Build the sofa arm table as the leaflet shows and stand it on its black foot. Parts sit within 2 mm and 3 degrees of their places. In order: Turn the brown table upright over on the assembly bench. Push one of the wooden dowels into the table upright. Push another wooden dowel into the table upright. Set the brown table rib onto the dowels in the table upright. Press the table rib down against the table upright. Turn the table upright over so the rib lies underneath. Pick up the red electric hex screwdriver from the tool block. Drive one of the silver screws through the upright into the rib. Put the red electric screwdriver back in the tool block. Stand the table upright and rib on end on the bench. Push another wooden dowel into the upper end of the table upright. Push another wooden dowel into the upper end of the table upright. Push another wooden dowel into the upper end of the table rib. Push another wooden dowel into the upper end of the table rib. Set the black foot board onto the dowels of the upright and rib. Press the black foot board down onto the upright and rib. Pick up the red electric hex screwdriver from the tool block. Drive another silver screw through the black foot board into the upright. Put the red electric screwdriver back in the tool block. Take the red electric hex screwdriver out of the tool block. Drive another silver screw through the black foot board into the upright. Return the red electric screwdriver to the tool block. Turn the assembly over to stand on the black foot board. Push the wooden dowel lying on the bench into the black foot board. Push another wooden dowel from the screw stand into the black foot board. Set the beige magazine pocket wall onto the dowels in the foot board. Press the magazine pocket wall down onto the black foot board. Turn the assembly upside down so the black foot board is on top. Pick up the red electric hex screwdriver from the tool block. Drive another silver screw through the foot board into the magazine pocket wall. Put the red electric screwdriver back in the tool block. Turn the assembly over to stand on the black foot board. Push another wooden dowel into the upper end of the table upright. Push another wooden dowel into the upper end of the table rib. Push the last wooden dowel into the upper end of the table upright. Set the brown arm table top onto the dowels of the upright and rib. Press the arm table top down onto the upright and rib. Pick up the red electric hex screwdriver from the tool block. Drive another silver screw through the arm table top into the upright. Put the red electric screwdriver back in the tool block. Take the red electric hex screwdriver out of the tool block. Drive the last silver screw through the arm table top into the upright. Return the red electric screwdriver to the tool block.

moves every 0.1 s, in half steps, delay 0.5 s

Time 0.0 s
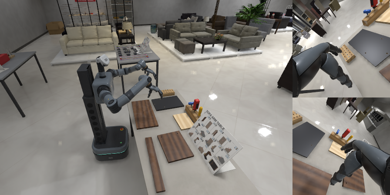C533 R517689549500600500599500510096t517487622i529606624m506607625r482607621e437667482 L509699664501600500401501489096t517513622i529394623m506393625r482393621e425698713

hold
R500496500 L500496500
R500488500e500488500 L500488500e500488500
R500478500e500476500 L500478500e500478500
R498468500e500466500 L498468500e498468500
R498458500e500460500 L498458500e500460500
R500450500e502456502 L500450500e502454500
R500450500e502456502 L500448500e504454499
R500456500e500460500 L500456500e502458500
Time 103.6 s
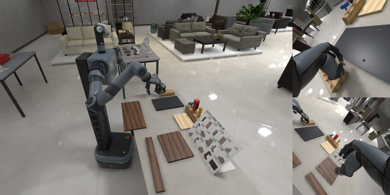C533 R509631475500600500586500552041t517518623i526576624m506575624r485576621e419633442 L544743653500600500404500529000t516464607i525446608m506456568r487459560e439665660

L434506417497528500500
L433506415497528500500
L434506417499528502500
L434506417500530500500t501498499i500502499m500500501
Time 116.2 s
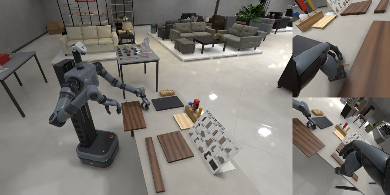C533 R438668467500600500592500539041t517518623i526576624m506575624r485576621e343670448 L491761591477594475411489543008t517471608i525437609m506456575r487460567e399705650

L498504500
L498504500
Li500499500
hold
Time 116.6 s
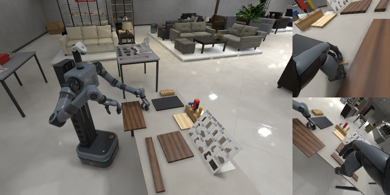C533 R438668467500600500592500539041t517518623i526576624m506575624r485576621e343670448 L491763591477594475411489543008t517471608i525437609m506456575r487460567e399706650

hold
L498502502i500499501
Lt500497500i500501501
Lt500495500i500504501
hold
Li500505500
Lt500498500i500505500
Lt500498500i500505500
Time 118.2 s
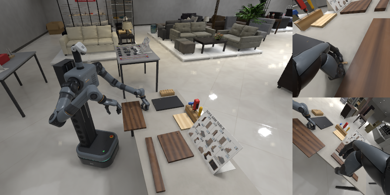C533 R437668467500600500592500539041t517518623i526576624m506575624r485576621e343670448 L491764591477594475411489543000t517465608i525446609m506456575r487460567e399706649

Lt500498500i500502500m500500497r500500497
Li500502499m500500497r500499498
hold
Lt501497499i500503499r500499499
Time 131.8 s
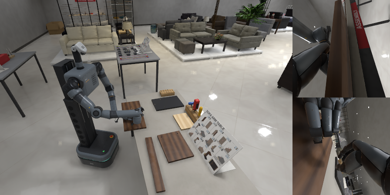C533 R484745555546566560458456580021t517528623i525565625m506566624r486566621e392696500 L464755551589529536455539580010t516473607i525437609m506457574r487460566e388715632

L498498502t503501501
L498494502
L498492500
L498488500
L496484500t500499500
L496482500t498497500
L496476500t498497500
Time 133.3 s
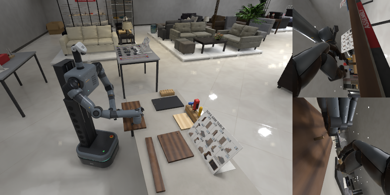C533 R484745555546566560458456580021t517528623i525565625m506566624r486566621e392696500 L462745550589529536455539580008t517471608i525437609m506457575r487460567e386715636

R514442433499510506500t500490500i501510500m500510500r499510500
R492442416499522512500
R464456415500532520500
R448462415499538524500
R444464417499538524500i500501500e400516429 L498496500500498500500
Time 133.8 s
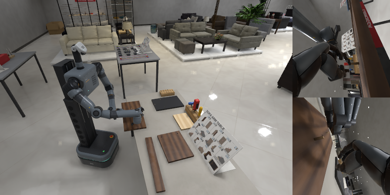C533 R484745555546566560458456580021t517528623i525565625m506566624r486566621e392696500 L461744550589529536455539580007t517470608i525437609m506457575r487460567e386715636

R444466417499538524500 L496480500
R446466417499538524500 L492462499e501498508
R444466417499540524500 L490456499
R446466417499540524500 L490458499500502502500
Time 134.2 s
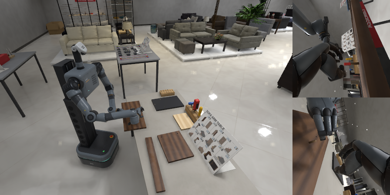C533 R481733536548572550480454586040t517519623i526575625m506575624r485576621e376701484 L461744550589529536455539580007t517470608i525437609m506457575r487460567e386715636

R446466417499538524500 L494476501498506514500
R446466417497538524500 L502496504497510528500
R448468417497538524500 L507506507498512534500
R448466417499538524500 L507508507498514534500
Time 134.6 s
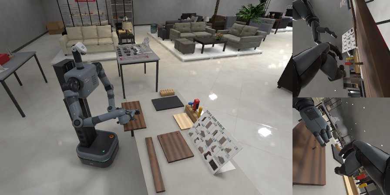C533 R470726519547581536510455588041t517518623i526576625m506576624r485576621e361701473 L460740550589529536454539580007t517470608i525437609m506457575r487460567e386715636

R448466417499540524500 L507508509496514534500
R448466417499540524500 L507508507496514534500
R448466415499538526500e455468487 L509508507498514534500e518488520
R448468415497538526500 L509508507498512536500e526486519
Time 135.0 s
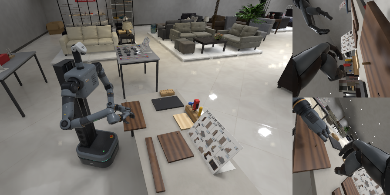C533 R458719500540589521544461581041t517518623i526576625m506576624r485576621e343696464 L459735550586539532454535582007t517470608i525437609m506457575r487460567e384715640

R448468415497538526500 L509508507496512536500e530484520
R448468415499538526500 L507508505496514534500
R448468415499540526500 L509508507498514534500
R448468417497538524500 L509510507498512536500
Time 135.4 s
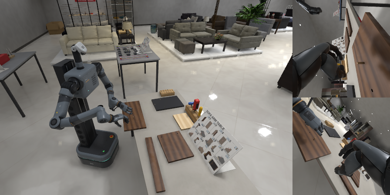C533 R445711479526596509575474561041t517518623i526576625m506576624r485576621e327687458 L461738552574563521455523586007t517470608i525437609m506457575r487460567e385713646

R442470427498532516500 L509510507498512536500
R439472440499526506500 L509510507496514536500
R436472444500522502500 L507510507496514536500
R434474446502522500500 L507510507498514536500
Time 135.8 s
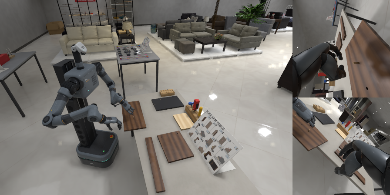C533 R434705463511599502591489539041t517518623i526576625m506576624r485576621e322681456 L462740552560579514459516590007t517470608i525437609m506457575r487460567e390710650

R436474448502522500500 L509512505498514536500
R438474446500522502500 L511512505498512536500
R438474446500522502500 L509518505496510534500
R440474450500522502500 L507522505497510528500
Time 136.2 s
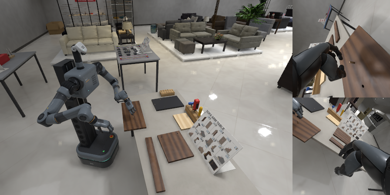C533 R420697445500600500599500513041t517518623i526576625m506576624r485576621e312677457 L464743554535593506466507594007t517470608i525437609m506457575r487460567e401702654

R461484469 L504514502498506516500
R487496490500504500500
R500500498
R502500500
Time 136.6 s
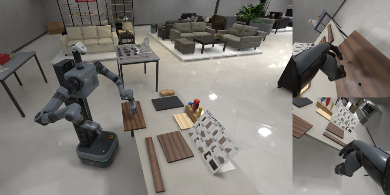C533 R408692435501600500600499498041t517518623i526576625m506576624r485576621e306678461 L465746555513599502474501597007t517470608i525437609m506457575r487460567e409697654

hold
hold
hold
L498502500498500500500
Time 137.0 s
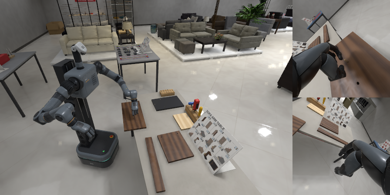C533 R399688428500600500599500488041t517518623i526576625m506576624r485576621e303679463 L465749555500600500478500598007t517470608i525437609m506457575r487460567e412694653

L498512500488500499500
L498520500480500496500
L498520500486500496500
L498518500
L500518498498500500500
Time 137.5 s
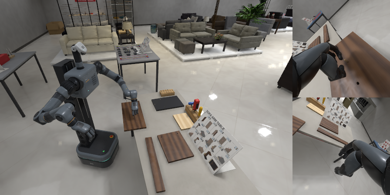C533 R400688427500600500599500488041t517518623i526576625m506576624r485576621e303679463 L465749555500600499478501598007t517470608i525437609m506457575r487460567e412695653

L500518500
L500522502i500499501
L500524504
L500528504i500498503
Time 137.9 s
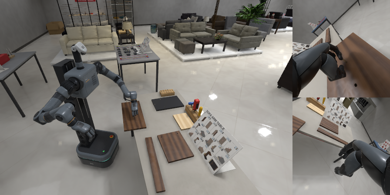C533 R400688428500600500599500488041t517518623i526576625m506576624r485576621e303679463 L465753554502599490478510597007t517470608i525437609m506457575r487460567e409697654

L500532504
L499528506i500496505
L499526508
Li501494507
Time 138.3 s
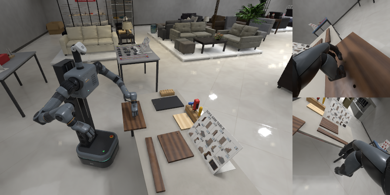C533 R399688428500600500599500488041t517518623i526576625m506576624r485576621e303679463 L465755554503599488478512597006t517470608i525439606m506457575r487460567e408697654

hold
L499522508i501493508
L499514506
L499506506i501492508
L500496504
